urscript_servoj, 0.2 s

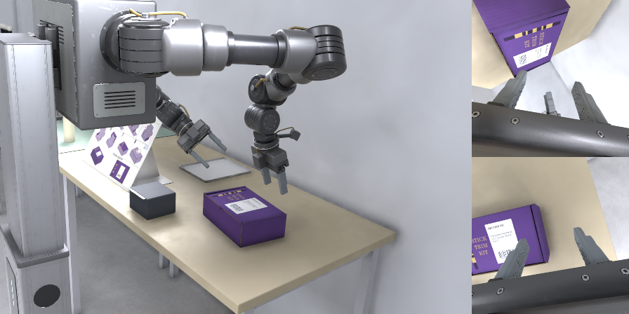R joints 92 22 -123 112 -60 -28 1, 502 -180 202, 31 -2 -95, -6 -100 0, 70. L joints 63 48 -111 114 4 -17 12, 477 108 202, 41 -73 -54, 76 -4 64, 70. Torso joints 916. Base. Camera -340 -1161 716, 55 77 -32, 82 -56 6
servoj([1.6089, 0.3788, -2.1411, 1.9630, -1.0431, -0.4809, 0.0176]) # right
rq_move(93) # right
servoj([1.1037, 0.8294, -1.9349, 1.9889, 0.0637, -0.2897, 0.2128]) # left
rq_move(92) # left
set_torso([0.916])
set_base([0.000, 0.000, 0.0000])

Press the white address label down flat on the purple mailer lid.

halt
